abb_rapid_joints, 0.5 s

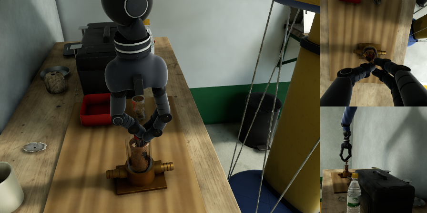R joints 104 3 -127 93 -55 16 18, 725 91 182, -7 -3 -100, -95 32 5, 0, tips 0 -6 175, 15 9 178, -15 5 176. Torso joints 924. Camera 892 490 531, -38 -74 -56, -88 47 -1
MoveAbsJ [103.9,3.1,-127.1,93.0,-55.0,15.6,17.5], vmax, fine, tool0;
g_MoveTo 0.0;
Set_thumb [0.0,-6.2,175.2];
Set_index [15.2,9.1,177.6];
Set_middle [-15.2,5.2,175.8];
Set_torso [923.6];

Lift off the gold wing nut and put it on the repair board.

MoveAbsJ [104.9,3.5,-126.4,93.7,-55.7,16.1,17.7], vmax, fine, tool0;
Set_thumb [0.0,5.2,169.5];
Set_index [15.2,-1.4,173.2];
Set_middle [-15.2,-0.6,173.3];
